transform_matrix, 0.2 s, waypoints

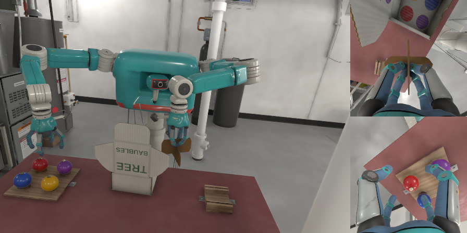R 468 -369 104, -2 -1 -100, 98 20 -2, 88, tips 0 -51 123, 51 0 123, 0 51 123, -51 0 123. L 476 134 180, 1 2 -100, -42 -91 -2, 2, tips 0 7 123, 8 0 122, 0 -8 123, -8 0 123. Base. Camera 1201 130 564, -93 -1 -36, -5 99 9
right matrix: -0.204 0.979 -0.020 0.468 0.979 0.204 -0.008 -0.369 -0.003 -0.021 -1.000 0.104; gripper: 0.088; thumb: 0.000 -0.051 0.123; index: 0.051 0.000 0.123; middle: 0.000 0.051 0.123; ring: -0.051 0.000 0.123
left matrix: 0.909 -0.416 0.006 0.476 -0.416 -0.909 0.024 0.134 -0.005 -0.024 -1.000 0.180; gripper: 0.002; thumb: 0.000 0.007 0.123; index: 0.008 0.000 0.122; middle: 0.000 -0.008 0.123; ring: -0.008 0.000 0.123
base: 0.000 0.000 0.000

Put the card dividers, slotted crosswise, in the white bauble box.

right matrix: -0.204 0.979 -0.020 0.468 0.979 0.204 -0.007 -0.369 -0.003 -0.021 -1.000 0.104
left matrix: 0.833 -0.554 0.008 0.475 -0.554 -0.832 0.023 0.088 -0.006 -0.023 -1.000 0.180; gripper: 0.000; thumb: 0.000 -0.003 0.117; index: -0.007 0.000 0.113; middle: 0.001 0.006 0.115; ring: 0.005 0.002 0.115
